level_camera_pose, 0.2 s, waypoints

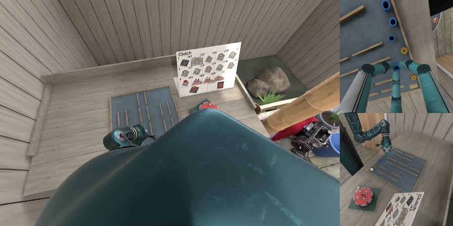R -158 700 185, 0 100 0, -63 0 -78, 14, tips 0 -15 152, 14 8 152, -12 7 152. Base. Head -53 63. Camera 776, 0 89 46, 100 0 0
R460675296500600500437500422014t500500500i500500500m500500500 B500500500 E500500

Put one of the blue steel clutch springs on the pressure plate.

R467672302500600500431500428000t500506497i493495496m508495495 E501500
